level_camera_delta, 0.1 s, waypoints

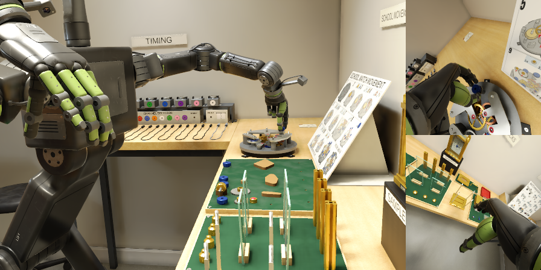R -178 90 472, 0 100 0, 93 0 -36, 96, tips 15 -12 123, 21 106 124, 4 106 125, -13 107 122, -28 104 102. L 269 276 1342, 1 100 0, -37 0 -93, 24, tips 15 -27 125, 24 -66 126, 6 -66 125, -10 -40 66, -22 -39 59. Base. Camera 344, -1 21 98, 100 5 0

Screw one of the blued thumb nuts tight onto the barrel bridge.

R500500501 L500500500500470501499t500500500i500501500m500500500r500500500l501500499 B500500500
